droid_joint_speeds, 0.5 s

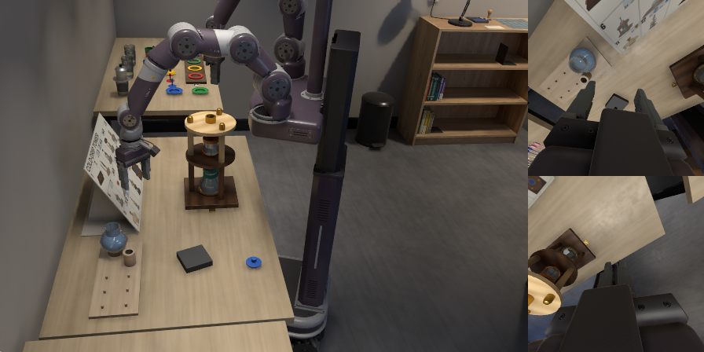R joints 6 0 39 111 0 30 -3, 353 -219 361, 0 0 -100, -6 -100 0, 13. L joints 27 41 31 77 0 31 -56, 447 383 235, -1 -1 -100, -48 -88 1, 72. Torso joints 816. Base. Camera -154 1650 1103, 13 -84 -52, -98 -18 6

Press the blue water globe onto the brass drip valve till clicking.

[0.00, 0.00, 0.00, 0.00, 0.00, 0.00, 0.00, 0.87, 0.21, 0.90, -0.38, -0.87, 0.00, 0.34, -0.11, 0.23, 0.000, 0.000, 0.000, 0.000]
